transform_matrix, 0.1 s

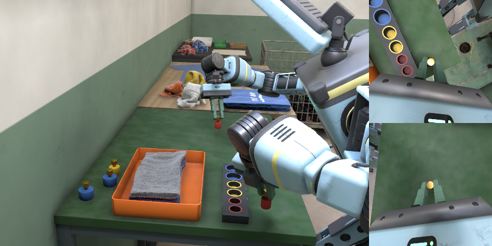R 459 -262 90, -18 47 -86, 93 37 1, 16. L 307 266 80, -27 -41 -87, -84 54 1, 17. Base. Camera 395 1073 530, 13 -93 -33, -99 -15 2
right matrix: -0.319 0.931 -0.178 0.459 0.803 0.366 0.470 -0.262 0.503 0.007 -0.864 0.090; gripper: 0.016
left matrix: -0.464 -0.844 -0.269 0.307 -0.735 0.537 -0.415 0.266 0.494 0.005 -0.869 0.080; gripper: 0.017
base: 0.000 0.000 0.000

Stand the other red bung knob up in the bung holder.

right matrix: -0.345 0.917 -0.202 0.452 0.789 0.399 0.467 -0.230 0.509 0.002 -0.861 0.095; gripper: 0.000
left matrix: -0.444 -0.860 -0.250 0.324 -0.747 0.510 -0.427 0.267 0.495 -0.003 -0.869 0.082; gripper: 0.000
